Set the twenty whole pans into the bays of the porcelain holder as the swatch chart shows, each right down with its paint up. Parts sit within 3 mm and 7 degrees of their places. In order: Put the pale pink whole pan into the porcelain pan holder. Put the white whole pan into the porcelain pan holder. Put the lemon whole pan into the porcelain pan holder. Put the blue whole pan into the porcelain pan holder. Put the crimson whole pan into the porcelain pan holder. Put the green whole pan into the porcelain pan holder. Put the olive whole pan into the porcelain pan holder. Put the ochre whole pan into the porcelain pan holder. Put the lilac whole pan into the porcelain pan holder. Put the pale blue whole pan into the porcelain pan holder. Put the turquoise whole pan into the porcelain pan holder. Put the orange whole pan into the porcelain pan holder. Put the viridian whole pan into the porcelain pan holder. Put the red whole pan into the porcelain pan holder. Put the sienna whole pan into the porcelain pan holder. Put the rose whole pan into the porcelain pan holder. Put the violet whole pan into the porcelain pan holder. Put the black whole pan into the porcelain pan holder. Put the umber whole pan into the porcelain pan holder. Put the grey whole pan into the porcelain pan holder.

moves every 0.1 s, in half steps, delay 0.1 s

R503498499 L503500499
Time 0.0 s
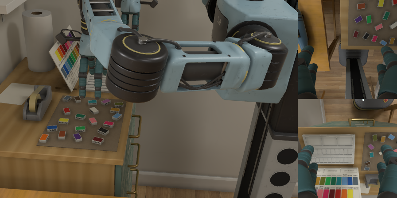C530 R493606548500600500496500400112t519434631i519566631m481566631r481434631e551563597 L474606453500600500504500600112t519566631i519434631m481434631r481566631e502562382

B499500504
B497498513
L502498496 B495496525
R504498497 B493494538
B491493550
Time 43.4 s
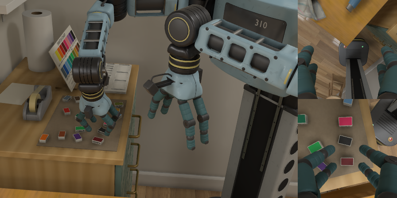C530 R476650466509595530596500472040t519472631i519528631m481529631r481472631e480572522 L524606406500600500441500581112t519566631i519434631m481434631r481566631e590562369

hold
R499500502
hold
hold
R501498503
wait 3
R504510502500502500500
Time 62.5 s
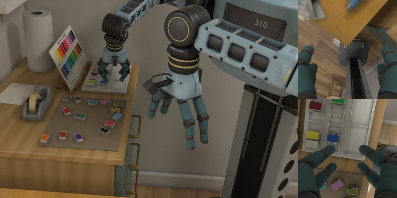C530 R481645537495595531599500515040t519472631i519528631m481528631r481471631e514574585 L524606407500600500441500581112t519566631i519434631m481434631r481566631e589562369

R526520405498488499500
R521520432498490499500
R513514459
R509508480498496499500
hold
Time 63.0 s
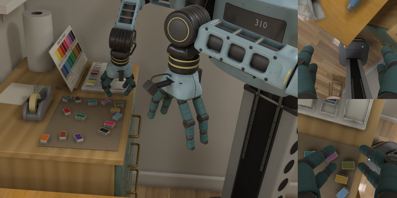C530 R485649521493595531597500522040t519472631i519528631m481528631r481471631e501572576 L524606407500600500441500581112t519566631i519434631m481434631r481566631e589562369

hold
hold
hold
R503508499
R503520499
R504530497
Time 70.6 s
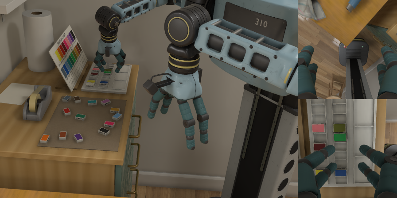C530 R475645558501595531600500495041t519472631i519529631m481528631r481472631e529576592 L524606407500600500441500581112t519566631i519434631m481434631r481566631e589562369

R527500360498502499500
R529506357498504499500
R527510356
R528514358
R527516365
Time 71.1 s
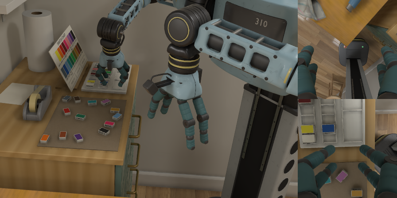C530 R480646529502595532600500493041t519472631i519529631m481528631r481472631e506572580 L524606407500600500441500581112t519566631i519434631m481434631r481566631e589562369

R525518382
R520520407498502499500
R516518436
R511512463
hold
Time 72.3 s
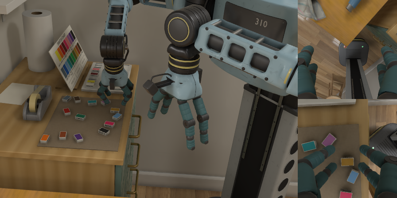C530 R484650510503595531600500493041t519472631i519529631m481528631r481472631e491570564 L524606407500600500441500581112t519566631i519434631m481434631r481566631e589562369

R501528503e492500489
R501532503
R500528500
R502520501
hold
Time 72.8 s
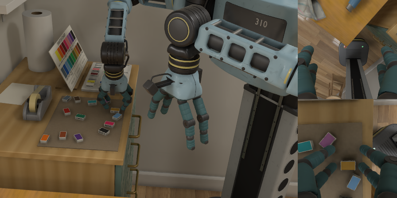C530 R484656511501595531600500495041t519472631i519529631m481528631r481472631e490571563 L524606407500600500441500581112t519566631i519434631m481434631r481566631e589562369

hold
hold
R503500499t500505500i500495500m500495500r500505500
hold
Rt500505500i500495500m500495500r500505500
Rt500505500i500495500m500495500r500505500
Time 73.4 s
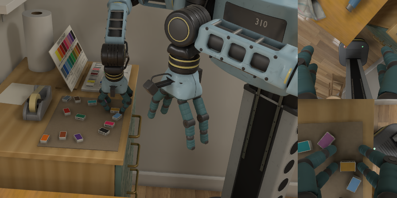C530 R484657511501595531600500495033t519476631i519525631m481525631r481476631e490571562 L524606407500600500441500581112t519566631i519434631m481434631r481566631e589562369

Rt500505500i500495500m500495500r500505500
Rt500503499i500495499m500495499r500505499
Rt500504498i500491497m500491497r500509497
Rt500507497i500487495m500485495r500515495
R502496501t500507497i500488495m500484494r500516494
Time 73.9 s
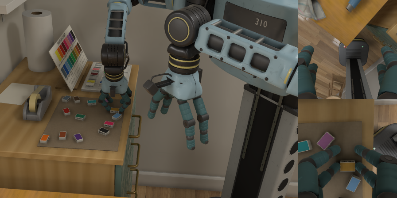C530 R484657511501595531600500495018t519482630i519517630m481521631r481479631e490571562 L524606407500600500441500581112t519566631i519434631m481434631r481566631e589562369

R502480505i500491497
R500464513t500502500i500496499m500485495
R496456541t500499501i500502501m500488496r500511496
R491456572t500494503i500509504m500495499r500505499
R487464604t500492503i500513504m500499500r500501500
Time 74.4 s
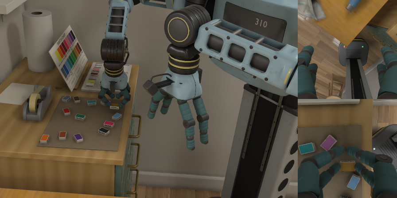C530 R483652514501595531600500495004t519487628i519508627m481521631r481479631e495571570 L524606406500600500441500581112t519566631i519434631m481434631r481566631e589562369

R484470623m500500501r500500501
R485476635i500507502m500499500r500501500e619528591
R483478638502498501500
R482482640
R482486640m500498499r500502499
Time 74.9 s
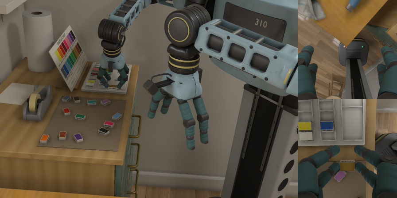C530 R479646539501595530600500495024t519480631i519520631m481522631r481478632e519575588 L524606407500600500441500581112t519566631i519434631m481434631r481566631e589562369

R480492639m500497499e597510534
R479498641502498501500r500503499e587510524
R478504643e571506515
R479510641e560500511
R481514633m500497499e542498507
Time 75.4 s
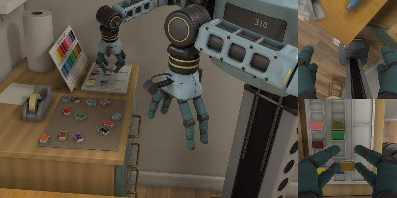C530 R474645568501596530600500496024t519480631i519520631m481522631r481478631e537577594 L524606407500600500441500581112t519566631i519434631m481434631r481566631e589562369

R482518619r500504499e529498504
R487524593m500496499e515502501
R492528566m500496500e503506499
R496520537e498504499
R498510517r500505499
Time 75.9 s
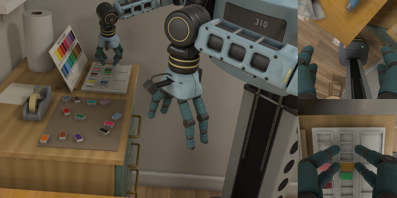C530 R471650588502595530600500496024t519480631i519520631m481521631r481478631e541577594 L524606407500600500441500581112t519566631i519434631m481434631r481566631e589562369

R500502504
hold
Rm500495499
hold
R503500499502500501500m500495498r500505499
R504504497
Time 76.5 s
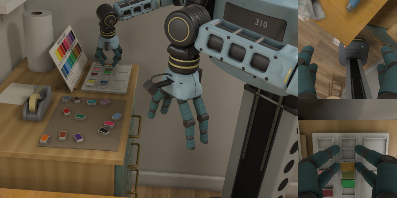C530 R471651590501595531600500496024t519480631i519520631m481522632r481479631e541577594 L524606407500600500441500581112t519566631i519434631m481434631r481566631e589562369

R505508496m500495498
R504512497
R503514499m500494498
R504514500r500506499
R504510500
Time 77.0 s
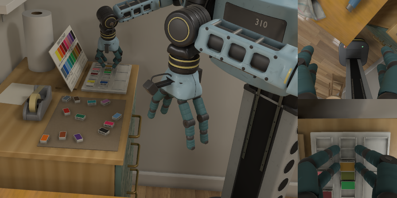C530 R471653589501595531600500496024t519480631i519520631m481521631r481479631e540577594 L524606407500600500441500581112t519566631i519434631m481434631r481566631e589562369

R503506499
hold
hold
Rr500506498
Rr500507498
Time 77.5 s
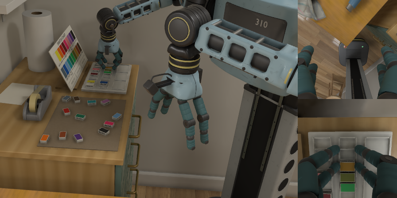C530 R471654589501595531600501496024t519480631i519520631m481521631r481479631e540577594 L524606407500600500441500581112t519566631i519434631m481434631r481566631e589562369

Rt500494500i500506500m500500499r500500498
Rt500492500i500508500m500503499r500497499
Rm500505499r500495499
Rt500496500m500505500r500495499
Ri500502500m500505500r500495500
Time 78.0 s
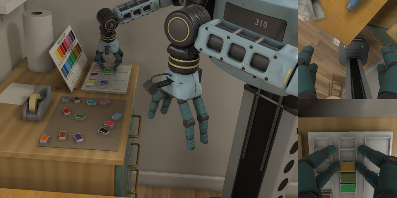C530 R471655589501595531600500496039t519472631i519527631m481525630r481475630e540577594 L524606407500600500441500581112t519566631i519434631m481434631r481566631e589562369

Rm500504501r500496501
R504496500m500504501
R502490501501500498500m500502501
R503480499r500498501
R502462496501498498500
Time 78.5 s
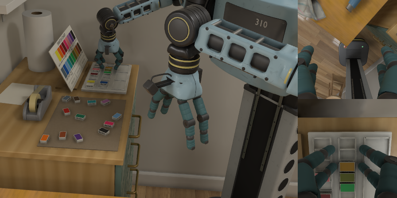C530 R471653589501595531600500496040t519472631i519528631m481528631r481472631e540577594 L524606407500600500441500581112t519566631i519434631m481434631r481566631e589562369

R503444486500492500500e511498501
R502436458500480500500e512498502
R502436428500468500500
R502450403500458500500
R503466388500454500500
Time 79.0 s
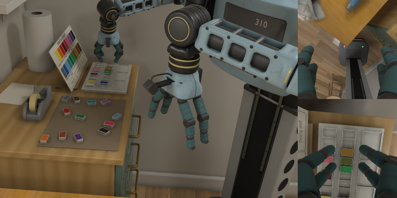C530 R471642580497595531599500511040t519472631i519528631m481529631r481471631e541576594 L524606407500600500441500581112t519566631i519434631m481434631r481566631e589562369

R502486377498454499500e458498493
R504500366498456499500e440502489
R504510361498456499500
R505516360498458499500
R506522361498458499500
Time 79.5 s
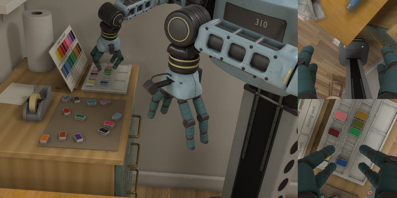C530 R471642553487595529591499542040t519472631i519528631m481529631r481471631e530575592 L524606407500600500441500581112t519566631i519434631m481434631r481566631e589562369

R506526362498458499500
R506528370498460499500
R506528383498462499500
R506526408497470501500
R505524435497476501500
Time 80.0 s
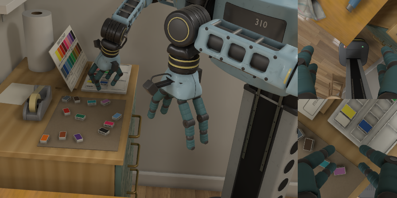C530 R471647528481595525576499565040t519471631i519528631m481529631r481471631e509573582 L524606407500600500441500581112t519566631i519434631m481434631r481566631e589562369

R504516463
R504508484498492499500
hold
hold
hold
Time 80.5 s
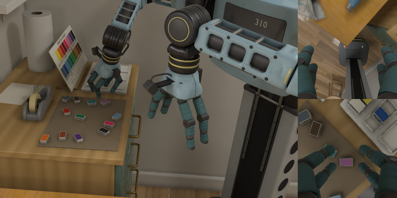C530 R472650523479595522571499570040t519471631i519528631m481529631r481471631e506572580 L524606407500600500441500581112t519566631i519434631m481434631r481566631e589562369

R501508498499498502500
R499518497
R497530496
R499534497499498502500
R499530497
R503522499
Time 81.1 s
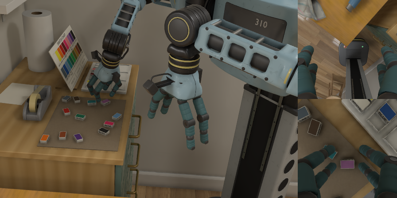C530 R471654523478595522571500571040t519471631i519528631m481529631r481471631e504573578 L524606407500600500441500581112t519566631i519434631m481434631r481566631e589562369

hold
hold
hold
Rt500505500i500495500m500494500r500506500
Rm500490500
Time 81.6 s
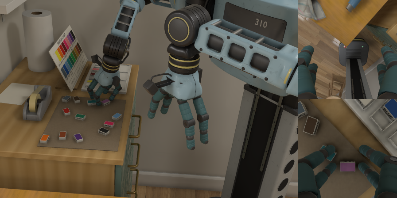C530 R471657522478595521570500571039t519472631i519528631m481528631r481472631e503573578 L524606407500600500441500581112t519566631i519434631m481434631r481566631e589562369

Rt500505500i500495500m500495500
Rt500505500i500495500m500495500r500506500
Rt500505500i500495500m500497500r500506500
Rt500502499i500496499m500495499r500505499
Rt500504498i500492497m500490497r500509497
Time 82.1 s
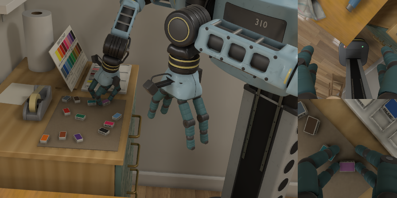C530 R471657522478595521570501571023t519480631i519520631m481521631r481478632e503573578 L524606407500600500441500581112t519566631i519434631m481434631r481566631e589562369

Rt500507497i500488495m500485494r500515494
Ri500488495m500484494r500516494
Rt500505498i500492497m500484494
R503494499t500502500
R502474501500502500500t500500501i500500501m500486495r500514495
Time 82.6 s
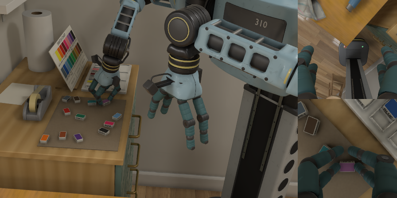C530 R471657522478595521570500571004t519487628i519508626m481520631r481479631e503573578 L524606407500600500441500581112t519566631i519434631m481434631r481566631e589562369

R500450509500506500500t500499501i500502502r500513496
R495432538500518500500t500497501i500504502m500490497r500510497
R490426570500530500500t500495502i500508503m500496499r500505499e567508545
R485436601500540500500t500493502i500511503m500500501r500501500e581510552
R482450618500546500500i500510503r500501500e581516543
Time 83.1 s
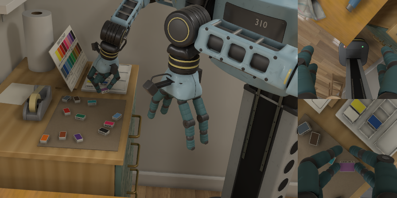C530 R469645531481595524580501561016t519482630i519514629m481521631r481478631e513573585 L524606407500600500441500581112t519566631i519434631m481434631r481566631e589562369

R479470632501548498500t500497501m500499500e578514537
R476486639503548499500i500503501e570510531
R476500643503546499500e562506524
R476510643502546501500m500498499r500502500e551508516
R475516645502544501500m500497499e539506512
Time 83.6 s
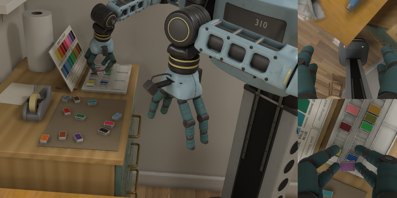C530 R464642559491595528595500532025t519479631i519520631m481522632r481478631e528575591 L524606407500600500441500581112t519566631i519434631m481434631r481566631e589562369

R476522643502544501500e526506507
R478530635502542501500r500503499e510502503
R481534621502540501500m500497499e500502500
R486536594502532501500r500504499e490502497
R493534564502526501500e488504496
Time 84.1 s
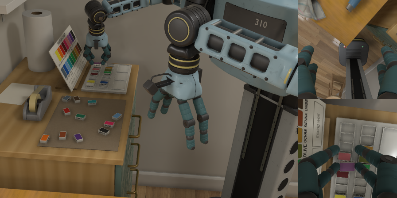C530 R459648585499596530600500503025t519479631i519520631m481522631r481478631e531576592 L524606407500600500441500581112t519566631i519434631m481434631r481566631e589562369

R497524535m500496499
R500512516r500504499
hold
hold
Rr500505499
Rm500495499
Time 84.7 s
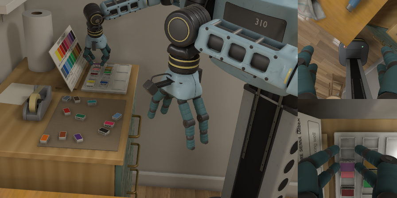C530 R459651590501595530600500497025t519479631i519520631m481522631r481479631e529577592 L524606407500600500441500581112t519566631i519434631m481434631r481566631e590562369

R503500499502502501500
R503504499
R503508499
R502512501502502501500r500505498
R502512501
R503514499
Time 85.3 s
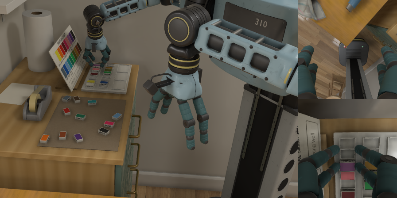C530 R459653590501595531600500495025t519479631i519520631m481522631r481479631e529577592 L524606407500600500441500581112t519566631i519434631m481434631r481566631e589562369

R503510499500500500500m500494499
Rr500505499
Rr500505499
hold
Rr500506499
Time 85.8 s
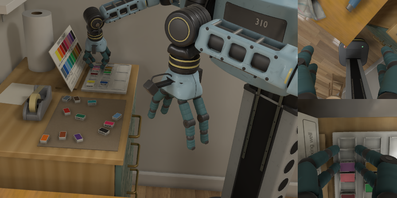C530 R459654590501595531600500495025t519479631i519520631m481521631r481479631e528576591 L524606407500600500441500581112t519566631i519434631m481434631r481566631e589562369

Rm500494499
Rt500499500i500502500m500495499r500505499
Rt500493500i500507500m500502499r500498499
Rm500503499r500497499
Rm500504499r500496499
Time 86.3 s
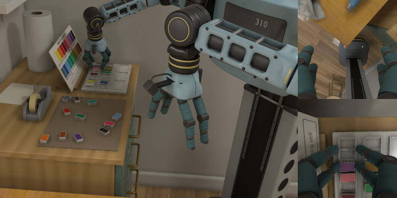C530 R459654590501595531600500495034t519474631i519525631m481522631r481477631e528576591 L524606407500600500441500581112t519566631i519434631m481434631r481566631e589562369

Rm500504500r500496500
Rm500505500
Rr500497501
R503494499m500504501
R503486499m500502501
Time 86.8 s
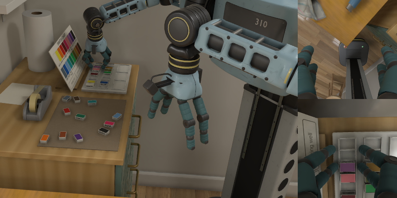C530 R459654590501595531600500495038t519472631i519527631m481527630r481474631e528576591 L524606407500600500441500581112t519566631i519434631m481434631r481566631e589562369

R505468496500498500500m500501501
R506450489500494500500t500499500i500501500m500501500r500498500
R512438465500482500500
R520434433500472500500e518498505
R527444403500460500500i500501500e516500504
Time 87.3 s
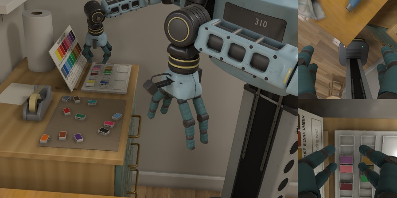C530 R460645585499595531600500503040t519472631i519528631m481528631r481472631e531576592 L524606407500600500441500581112t519566631i519434631m481434631r481566631e589562369

R531460387500454500500e506500501
R534480377501452498500e496498500
R538494370499450497500e482500495
R539502364498452499500
R539506360498452499500
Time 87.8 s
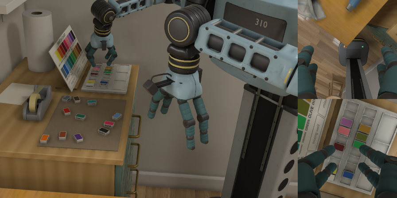C530 R466641561489595530593500535040t519472631i519528631m481529631r481471631e531575592 L524606407500600500441500581112t519566631i519434631m481434631r481566631e589562369

R540510358498454499500
R542514357498456499500
R542516357498456499500
R542516357498456499500
R541516359498456499500
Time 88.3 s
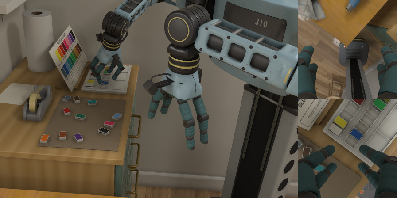C530 R473643532480595525578500563040t519472631i519528631m481529631r481471631e515573586 L524606407500600500441500581112t519566631i519434631m481434631r481566631e589562369

R541518359498456499500
R541520363498458499500
R539522371498460499500
R534522394498464499500e420496407
R526520421498470499500
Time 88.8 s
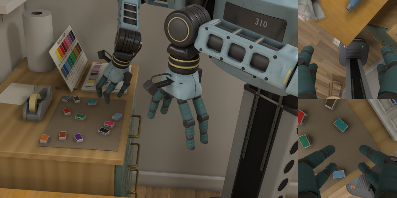C530 R481648505474595518557499582040t519472631i519528631m481529631r481471631e494572568 L524606407500600500441500581112t519566631i519434631m481434631r481566631e589562369

R517514450498480499500
hold
R505504491
hold
hold
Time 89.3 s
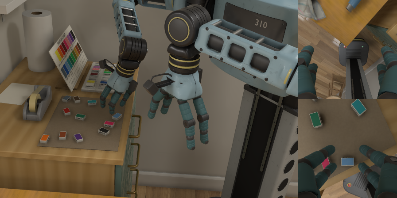C530 R483650499473595515549500587040t519472631i519528631m481529631r481471631e490571562 L524606407500600500441500581112t519566631i519434631m481434631r481566631e589562369

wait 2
R502500501
R502508501500498500500
R502518501
R502528501
R502532501
